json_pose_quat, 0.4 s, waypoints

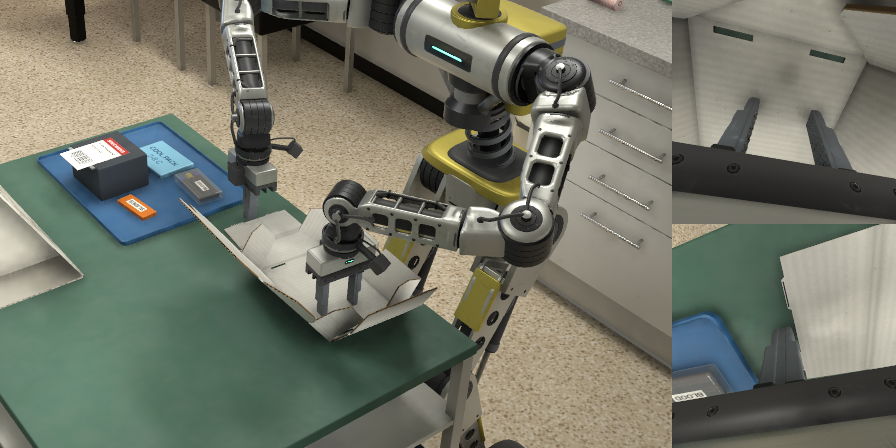R 400 -205 13, 5 -1 -100, 10 100 0, 0. L 443 117 15, 0 -3 -100, 99 -11 0, 52. Base. Camera 1344 1138 1093, -55 -63 -56, -77 63 4
{"right": {"position": [0.400, -0.205, 0.013], "rotation": [0.026, 0.049, 0.998, -0.002], "gripper": 0.000}, "left": {"position": [0.443, 0.117, 0.015], "rotation": [0.011, 0.743, 0.669, -0.011], "gripper": 0.052}, "base": [0.000, 0.000, 0.000]}

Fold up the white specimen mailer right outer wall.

{"right": {"position": [0.406, -0.194, 0.012], "rotation": [0.025, 0.045, 0.999, 0.005]}, "left": {"position": [0.442, 0.118, 0.001], "rotation": [0.012, 0.743, 0.669, -0.015]}}
